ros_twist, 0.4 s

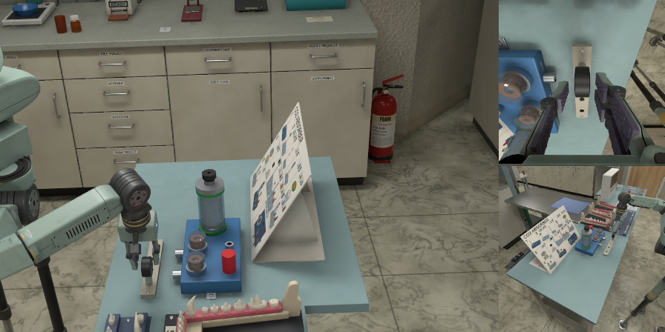R 583 62 103, -13 22 -97, -87 -50 0, 38. Base. Camera 1444 -910 1090, -43 75 -50, 87 49 -3

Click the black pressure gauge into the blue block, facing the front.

twist: {linear: {x: -0.009, y: 0.014, z: -0.059}, angular: {x: 0.00, y: 0.00, z: 0.00}}
gripper: {position: 0.038}
cmd_vel: {linear: {x: 0.000, y: 0.000}, angular: {z: 0.000}}
